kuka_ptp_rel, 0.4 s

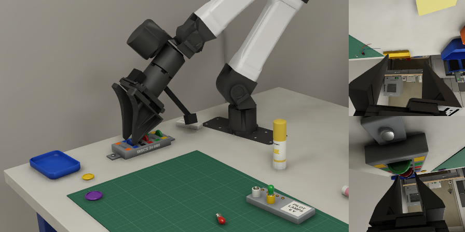R joints -36 -33 160 6 71 -18, 289 -416 831, 75 -15 -65, 19 98 -1, 32. L joints -16 -30 132 42 67 -42, 316 333 925, 62 -22 -75, 49 86 15, 75. Camera 1028 450 1296, -66 -66 -35, -69 72 -5

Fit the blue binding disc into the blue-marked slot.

R: PTP_REL {A1 -0.01, A2 -1.41, A3 -1.86, A4 3.98, A5 -0.02, A6 0.00}
